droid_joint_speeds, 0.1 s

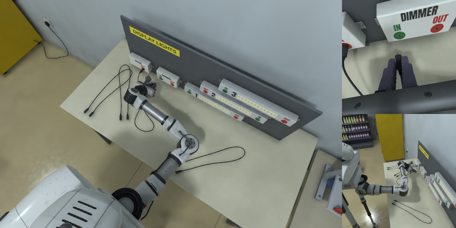R joints 9 82 -81 104 -146 93 78, 778 362 67, 76 12 -64, 16 -99 1, 12. Torso joints 538. Base. Camera 349 -134 1116, 31 26 -91, 63 -77 -1

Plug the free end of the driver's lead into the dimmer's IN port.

[-0.05, 0.01, -0.01, -0.20, -0.02, -0.07, -0.04, 1.00, 0.000, 0.000, 0.000, 0.00]
